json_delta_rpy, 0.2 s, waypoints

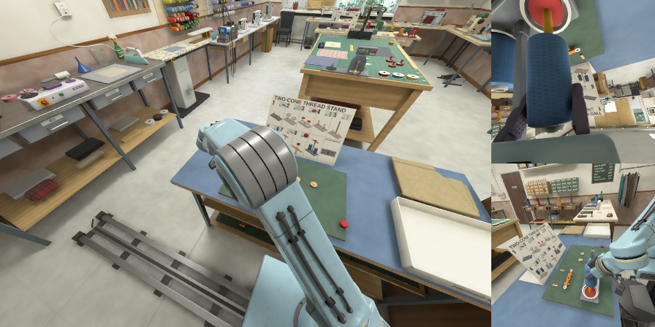R 465 452 182, 58 -16 -80, 26 96 0, 55. Base. Head 23 48. Camera 13 216 675, 62 26 -74, 39 -92 0

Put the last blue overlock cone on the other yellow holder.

{"arm": {"position": {"x": 1.6, "y": -0.1, "z": -26.7}, "rotation": {"roll": -0.1, "pitch": 0.1, "yaw": -0.2}, "grip": 0.68}, "base": {"forward": 0.0, "left": -0.5, "turn_left": 0.0}}
